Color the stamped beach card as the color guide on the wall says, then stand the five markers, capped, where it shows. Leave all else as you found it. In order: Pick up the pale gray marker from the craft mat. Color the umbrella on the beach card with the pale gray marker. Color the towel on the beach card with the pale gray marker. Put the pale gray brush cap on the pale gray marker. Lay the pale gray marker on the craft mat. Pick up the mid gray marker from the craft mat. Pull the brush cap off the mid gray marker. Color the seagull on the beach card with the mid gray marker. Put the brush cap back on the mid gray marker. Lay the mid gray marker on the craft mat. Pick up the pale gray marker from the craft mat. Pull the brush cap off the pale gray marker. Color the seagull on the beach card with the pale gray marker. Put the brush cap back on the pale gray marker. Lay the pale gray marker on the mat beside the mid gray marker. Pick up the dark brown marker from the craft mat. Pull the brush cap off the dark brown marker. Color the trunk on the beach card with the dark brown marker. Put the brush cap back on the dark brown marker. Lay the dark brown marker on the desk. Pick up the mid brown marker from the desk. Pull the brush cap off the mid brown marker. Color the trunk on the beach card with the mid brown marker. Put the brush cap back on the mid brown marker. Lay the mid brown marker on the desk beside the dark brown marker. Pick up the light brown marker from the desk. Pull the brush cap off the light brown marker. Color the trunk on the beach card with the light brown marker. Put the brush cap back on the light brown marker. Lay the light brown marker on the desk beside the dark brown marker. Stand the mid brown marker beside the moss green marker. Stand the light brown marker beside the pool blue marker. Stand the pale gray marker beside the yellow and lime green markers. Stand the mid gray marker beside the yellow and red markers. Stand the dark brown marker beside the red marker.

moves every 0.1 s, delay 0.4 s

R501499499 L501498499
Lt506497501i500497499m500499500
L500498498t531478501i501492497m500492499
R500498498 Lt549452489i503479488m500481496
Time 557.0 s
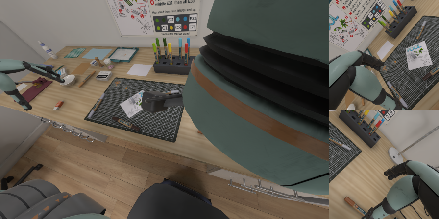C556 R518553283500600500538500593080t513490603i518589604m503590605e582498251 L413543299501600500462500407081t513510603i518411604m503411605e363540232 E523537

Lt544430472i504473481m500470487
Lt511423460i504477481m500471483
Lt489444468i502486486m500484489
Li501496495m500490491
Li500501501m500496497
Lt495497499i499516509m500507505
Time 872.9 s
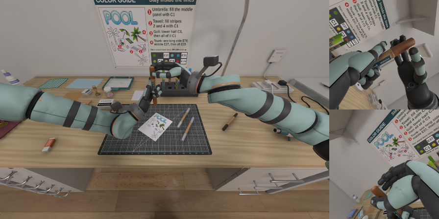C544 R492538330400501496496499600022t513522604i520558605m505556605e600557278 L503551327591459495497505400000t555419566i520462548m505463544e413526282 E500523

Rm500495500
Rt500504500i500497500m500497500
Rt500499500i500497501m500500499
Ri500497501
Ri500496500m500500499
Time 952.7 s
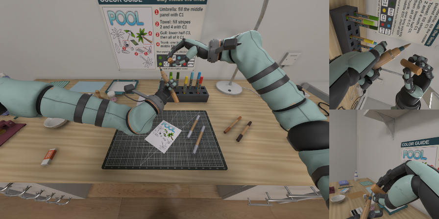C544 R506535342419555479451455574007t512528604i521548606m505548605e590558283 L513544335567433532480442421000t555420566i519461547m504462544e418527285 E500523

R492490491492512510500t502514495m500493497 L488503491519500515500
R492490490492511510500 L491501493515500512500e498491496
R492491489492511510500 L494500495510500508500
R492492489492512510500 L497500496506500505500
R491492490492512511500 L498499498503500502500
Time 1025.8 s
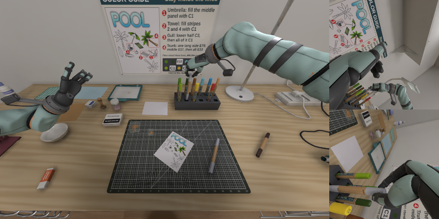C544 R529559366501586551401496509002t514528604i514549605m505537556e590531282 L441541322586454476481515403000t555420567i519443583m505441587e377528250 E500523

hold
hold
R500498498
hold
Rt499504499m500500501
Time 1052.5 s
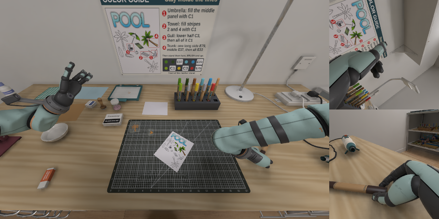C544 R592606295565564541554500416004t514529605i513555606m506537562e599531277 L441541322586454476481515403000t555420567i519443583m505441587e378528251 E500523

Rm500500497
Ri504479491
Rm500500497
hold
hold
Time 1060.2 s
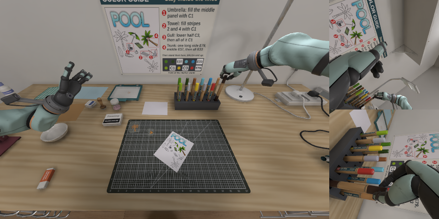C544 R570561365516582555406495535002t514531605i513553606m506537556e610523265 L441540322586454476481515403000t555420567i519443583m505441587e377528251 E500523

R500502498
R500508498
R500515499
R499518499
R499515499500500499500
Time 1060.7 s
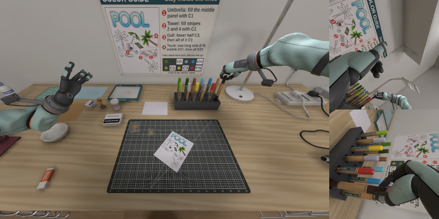C544 R570562365516582555406495535002t514531605i513553606m506537556e610523265 L441540322586454476481515403000t555420567i519443583m505441587e377528251 E500523

R500510499
R500504498
R500500498
hold
hold
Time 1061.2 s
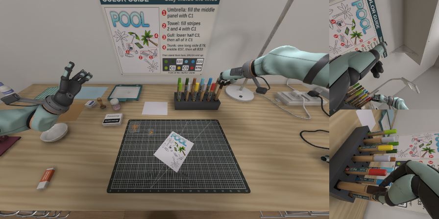C544 R570570365517582555406496535002t514531605i513553606m506537556e610526266 L441540322586454476481515403000t555420567i519443583m505441587e377528250 E500523

hold
hold
hold
R499498498
hold
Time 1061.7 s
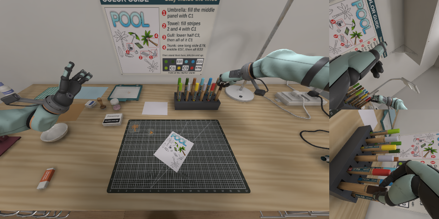C544 R570571365517582555406496535002t514531605i513553606m506537556e610527266 L441540322586454476481515403000t555420567i519443583m505441587e377528251 E500523

R500498499
hold
hold
hold
Rt500503499i500498499
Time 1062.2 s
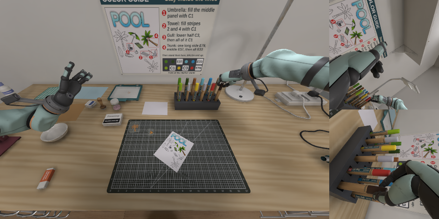C544 R570571365517582555406496535002t514531605i513553606m506537556e610527266 L441540322586454476481515403000t555420567i519443583m505441587e377528251 E500523

Rt499500500i500499500
Rt500499500i500501500
Rt500498500i500502500
Rt500498500i500502500
Rt500497500i500503500
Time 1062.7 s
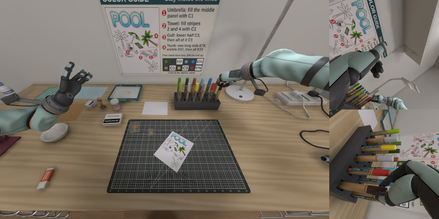C544 R570571365517582555406496535002t514531605i513553606m506537556e610527266 L441540322586454476481515403000t555420567i519443583m505441587e377528251 E500523

Rt500490500i500507500m500500502
Rt500492500i500504500
Ri500501500m500500505
hold
Rm500500504
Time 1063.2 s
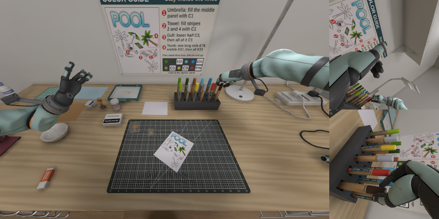C544 R570571365517582555406496535006t513528605i513556606m506537556e610527266 L441540322586454476481515403000t555420567i519443583m505441587e377528251 E500523

hold
Rt499500499
hold
R500496498
R500491497
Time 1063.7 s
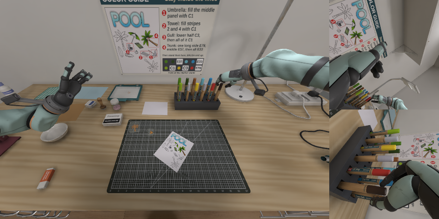C544 R570571365517582555406496535015t513520605i513559606m506537562e610527266 L441540322586454476481515403000t555420567i519443583m505441587e377528251 E500523

R500484495
R500475491
R500473480t500494500i499505499e506487487
R500479463t500489500i499511499e514484475
R500485451t500484501i499516500
R501489447t500482500i500518500
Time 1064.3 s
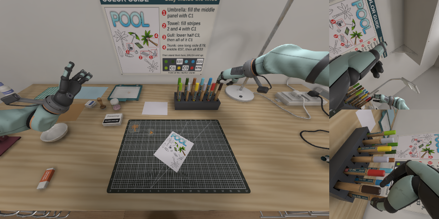C544 R570566364517582555406496535015t512520604i513559606m506537562e610525265 L441540322586454476481515403000t555420567i519443583m505441587e377528250 E500523

R501492451t500481500i500518500
R500494460t501484498i501515498
R500496471
R500497481
R500498489
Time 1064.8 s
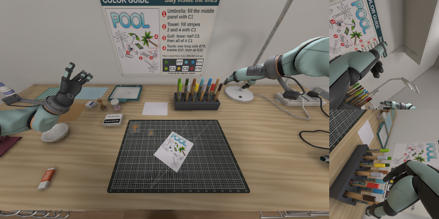C544 R570558342517581556406496535041t512503605i512577606m506537562e620519249 L441541322586454476481515403000t555420567i519443583m505441587e377528251 E500523

R500498495t500499500
hold
hold
hold
hold
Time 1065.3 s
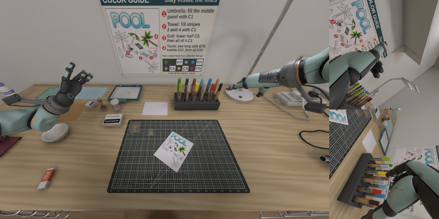C544 R570556330517581555406496535060t513490603i513589604m506537562e625521239 L441541322586454476481515403000t555420567i519443583m505441587e377528251 E500523

hold
hold
hold
hold
hold
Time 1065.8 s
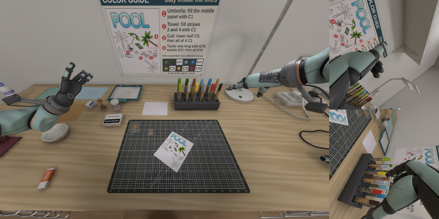C544 R570556330517582555406496535061t513489603i513589604m506537562e625521239 L441541322586454476481515403000t555420567i519443583m505441587e377528251 E500523

hold
hold
hold
hold
hold
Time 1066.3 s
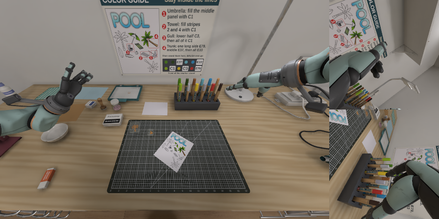C544 R570556330517582555406496535061t513489603i513589604m506537562e625521239 L441541322586454476481515403000t555420567i519443583m505441587e377528251 E500523

done
